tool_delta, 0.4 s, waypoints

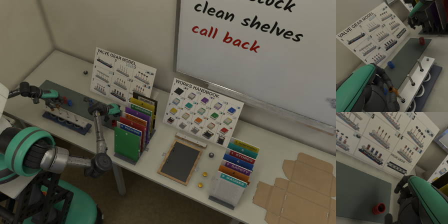R -284 1477 1058, 0 100 1, 65 -1 76, 31, tips 16 15 108, 16 79 108, 7 43 74, -10 40 66, -21 39 59. L -601 1444 1100, 15 98 -10, -82 6 -58, 3, tips 18 -33 107, 18 -57 108, 6 -45 62, -10 -42 56, -22 -42 51. Base. Camera 1576, 2 80 60, 100 -3 0

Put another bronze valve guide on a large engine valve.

Rt500500500i500500500m500500500r500500500l500500500 L497502513500500500497t500497498i500505498m500501501r499500501l501501501 B500500500
